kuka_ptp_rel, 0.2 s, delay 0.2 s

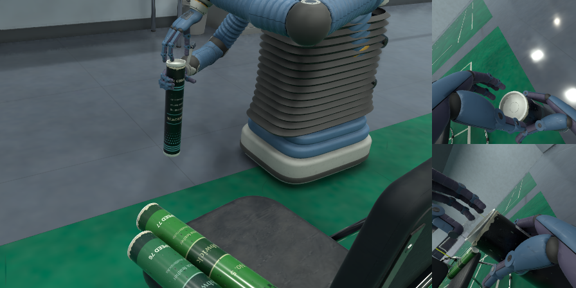R joints 35 34 -37 117 19 -9 108, 687 -7 501, 17 98 7, 98 -17 -4, 64, tips 10 3 144, 22 84 141, 6 80 142, -9 82 137. L joints 111 27 -91 121 52 -95 104, 674 -38 593, -4 -6 -100, -98 -18 5, 84, tips 19 -18 148, 23 -111 142, 6 -124 142, -10 -105 138. Torso joints 51. Camera 1385 1251 1080, -49 -71 -50, -84 53 7

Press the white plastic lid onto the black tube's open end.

R: GRIP(49.0)
L: PTP_REL {A1 -0.47, A2 0.31, A3 -0.08, A4 -0.01, A5 -0.38, A6 0.50, A7 -0.05}
L: GRIP(84.5)
